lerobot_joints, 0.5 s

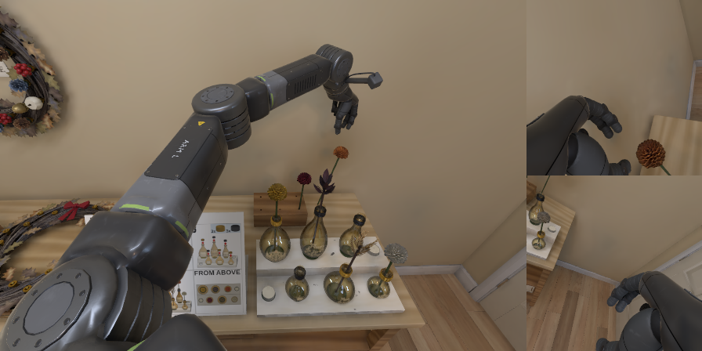R joints 132 89 -94 111 105 -87 1, 348 -398 1265, 0 0 -100, 90 43 0, 43, tips 15 18 124, 24 76 126, 7 76 125, -10 40 66, -21 39 60. L joints 104 32 -93 46 87 -64 15, 692 312 1203, 2 0 -100, -100 1 -2, 36, tips 15 -22 124, 24 -72 125, 6 -73 125, -10 -41 64, -21 -40 58. Torso joints 388. Base. Head 43 37. Camera 56 58 1495, 58 55 -60, 68 -73 0
{"right_j1.pos": 131.8, "right_j2.pos": 89.1, "right_j3.pos": -94.3, "right_j4.pos": 111.1, "right_j5.pos": 105.2, "right_j6.pos": -87.4, "right_j7.pos": 1.2, "right_grip.pos": 45, "right_thumb_x.pos": 15.1, "right_thumb_y.pos": 17.7, "right_thumb_z.pos": 124.5, "right_index_x.pos": 23.9, "right_index_y.pos": 76.1, "right_index_z.pos": 125.6, "right_middle_x.pos": 6.7, "right_middle_y.pos": 76.0, "right_middle_z.pos": 125.1, "right_ring_x.pos": -10.1, "right_ring_y.pos": 40.2, "right_ring_z.pos": 66.1, "right_little_x.pos": -21.0, "right_little_y.pos": 38.9, "right_little_z.pos": 59.6, "left_j1.pos": 103.7, "left_j2.pos": 32.3, "left_j3.pos": -93.1, "left_j4.pos": 45.8, "left_j5.pos": 86.5, "left_j6.pos": -64.1, "left_j7.pos": 14.8, "left_grip.pos": 38, "left_thumb_x.pos": 14.9, "left_thumb_y.pos": -21.7, "left_thumb_z.pos": 124.3, "left_index_x.pos": 23.7, "left_index_y.pos": -72.5, "left_index_z.pos": 125.3, "left_middle_x.pos": 6.4, "left_middle_y.pos": -73.2, "left_middle_z.pos": 124.8, "left_ring_x.pos": -9.6, "left_ring_y.pos": -40.5, "left_ring_z.pos": 64.5, "left_little_x.pos": -21.3, "left_little_y.pos": -39.6, "left_little_z.pos": 58.1, "t1.pos": 388.5, "forward.pos": 0.0, "left.pos": 0.0, "turn_left.pos": 0.0, "pan.pos": 43.0, "tilt.pos": 37.0}

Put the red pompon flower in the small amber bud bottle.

{"right_j1.pos": 131.9, "right_j2.pos": 89.1, "right_j3.pos": -94.2, "right_j4.pos": 111.2, "right_j5.pos": 105.2, "right_j6.pos": -87.4, "right_j7.pos": 1.3, "right_grip.pos": 45, "right_thumb_x.pos": 15.2, "right_thumb_y.pos": 18.4, "right_thumb_z.pos": 124.6, "right_index_x.pos": 23.8, "right_index_y.pos": 75.4, "right_index_z.pos": 125.6, "right_middle_x.pos": 6.6, "right_middle_y.pos": 76.0, "right_middle_z.pos": 125.1, "right_ring_x.pos": -10.1, "right_ring_y.pos": 40.6, "right_ring_z.pos": 65.9, "right_little_x.pos": -21.3, "right_little_y.pos": 39.1, "right_little_z.pos": 58.9, "left_j1.pos": 111.5, "left_j2.pos": 29.4, "left_j3.pos": -95.7, "left_j4.pos": 59.8, "left_j5.pos": 84.1, "left_j6.pos": -69.4, "left_j7.pos": 32.3, "left_grip.pos": 42, "left_thumb_x.pos": 14.9, "left_thumb_y.pos": -18.7, "left_thumb_z.pos": 124.3, "left_index_x.pos": 23.7, "left_index_y.pos": -74.5, "left_index_z.pos": 125.3, "left_middle_x.pos": 6.4, "left_middle_y.pos": -74.2, "left_middle_z.pos": 124.8, "left_ring_x.pos": -9.6, "left_ring_y.pos": -40.6, "left_ring_z.pos": 66.5, "left_little_x.pos": -21.5, "left_little_y.pos": -38.6, "left_little_z.pos": 59.8, "t1.pos": 388.8, "forward.pos": 0.1, "left.pos": -0.1, "turn_left.pos": 0.0, "pan.pos": 43.0, "tilt.pos": 37.0}
